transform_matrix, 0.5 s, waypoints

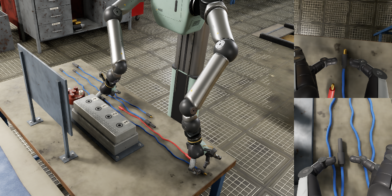R 485 -128 880, -4 -53 -85, -100 -1 6, 31, tips 0 -26 129, 23 102 129, 0 23 130, -23 102 129. L 472 618 872, -9 37 -93, 100 4 -7, 26, tips 0 23 129, 23 -101 130, 0 -21 130, -23 -101 130. Base. Camera 1306 1122 1838, -58 -61 -54, -75 66 5
right matrix: 0.039 -0.998 -0.043 0.485 -0.851 -0.011 -0.525 -0.128 0.524 0.057 -0.850 0.880; gripper: 0.031; thumb: 0.000 -0.026 0.129; index: 0.023 0.102 0.129; middle: 0.000 0.023 0.130; ring: -0.023 0.102 0.129
left matrix: -0.014 0.996 -0.086 0.472 0.929 0.045 0.366 0.618 0.369 -0.075 -0.927 0.872; gripper: 0.026; thumb: 0.000 0.023 0.129; index: 0.023 -0.101 0.130; middle: 0.000 -0.021 0.130; ring: -0.023 -0.101 0.130
base: 0.000 0.000 0.000

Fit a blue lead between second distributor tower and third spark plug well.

right matrix: 0.045 -0.998 -0.035 0.485 -0.849 -0.020 -0.527 -0.129 0.526 0.054 -0.849 0.865; thumb: 0.000 -0.025 0.129; middle: 0.000 0.024 0.130
left matrix: -0.015 0.996 -0.084 0.472 0.930 0.045 0.366 0.617 0.368 -0.073 -0.927 0.859; gripper: 0.027; index: 0.023 -0.102 0.129; middle: 0.000 -0.021 0.131; ring: -0.023 -0.102 0.129
